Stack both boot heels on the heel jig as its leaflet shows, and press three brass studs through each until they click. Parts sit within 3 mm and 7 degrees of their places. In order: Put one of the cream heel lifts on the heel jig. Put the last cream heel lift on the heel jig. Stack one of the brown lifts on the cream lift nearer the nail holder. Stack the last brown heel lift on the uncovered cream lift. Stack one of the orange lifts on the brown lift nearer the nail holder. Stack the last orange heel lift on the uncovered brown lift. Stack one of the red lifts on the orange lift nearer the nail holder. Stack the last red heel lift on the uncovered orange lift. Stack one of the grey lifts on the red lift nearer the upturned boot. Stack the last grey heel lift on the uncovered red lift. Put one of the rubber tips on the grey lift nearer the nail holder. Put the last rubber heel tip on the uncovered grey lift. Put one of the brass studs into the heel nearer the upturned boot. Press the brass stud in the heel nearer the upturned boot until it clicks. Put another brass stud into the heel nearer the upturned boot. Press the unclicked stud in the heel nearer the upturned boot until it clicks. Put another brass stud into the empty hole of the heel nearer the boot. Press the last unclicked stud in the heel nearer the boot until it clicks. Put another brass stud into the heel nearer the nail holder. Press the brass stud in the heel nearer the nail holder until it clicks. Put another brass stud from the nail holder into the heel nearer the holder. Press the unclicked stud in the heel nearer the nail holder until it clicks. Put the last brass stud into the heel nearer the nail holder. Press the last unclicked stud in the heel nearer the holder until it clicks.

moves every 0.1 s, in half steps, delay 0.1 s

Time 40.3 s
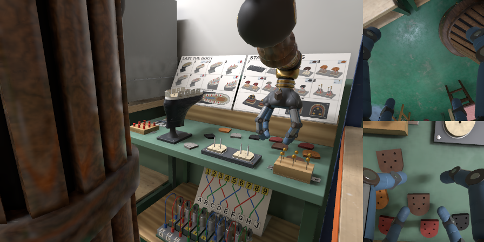C515 R591567436487597481478516596090t500445679i555500679m500555679r444500679e543480362 L389511451500600500596500471196t500610679i610500679m500390679r390500679e457468378

hold
R496498498
hold
hold
hold
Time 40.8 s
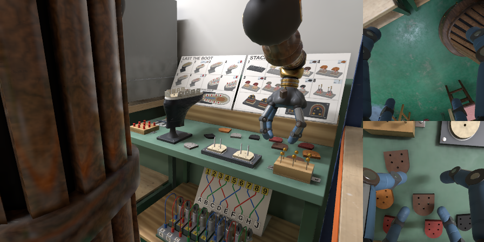C515 R593566435486597479478517596090t500445679i555500679m500555679r444500679e546479363 L389511451500600500596500471196t500610679i610500679m500390679r390500679e457468378

R499514498497500500500
R499526498
R497528500
R499522498t500503500i497500500m500497500r503500500
R500512500t500508500i491500500m500491500r509500500
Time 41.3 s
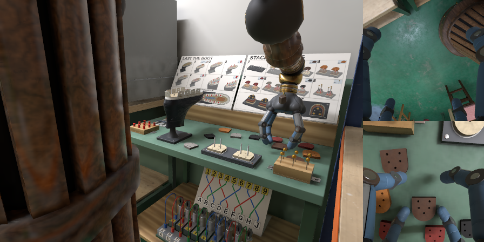C515 R593572435486596478478519596090t500445679i555500679m500555679r444500679e547478365 L389511452500600500596500471196t500610679i610500679m500390679r390500679e457468378

R500502503t500512500i488500500m500488500r513500500
R501498504t500512500i488500500m500488500r513500500
R501498504t500512500i488500500m500487500r513500500
Rt500512500i487500500m499487499r514501499
Rt500508500i492500500r510502499
